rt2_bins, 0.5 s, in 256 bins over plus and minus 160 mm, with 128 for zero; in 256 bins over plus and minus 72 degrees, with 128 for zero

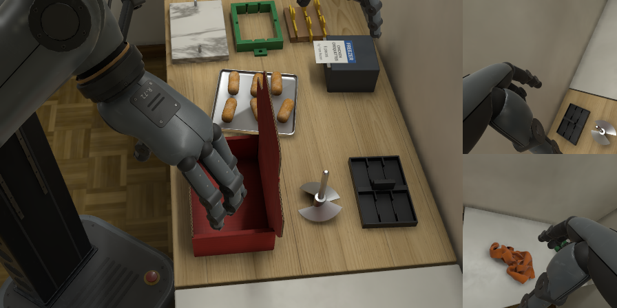R 494 -102 1276, 0 0 -100, 100 0 0, 96, tips 17 -13 122, 29 106 123, 6 107 125, -18 107 121. L 522 262 1259, 0 0 -100, -100 0 0, 71, tips 17 13 122, 29 -105 124, 6 -44 75, -13 -39 68. Base. Camera 722 -388 1774, -31 53 -79, 86 51 -1

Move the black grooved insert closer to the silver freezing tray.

0 128 128 128 128 128 128 0 128 128 128 128 128 128 128 128 128 128 128 128 164 127 85 119 134 146 68 128 128 128 128 128 128 128 128 128 128 128 128 128 128 128
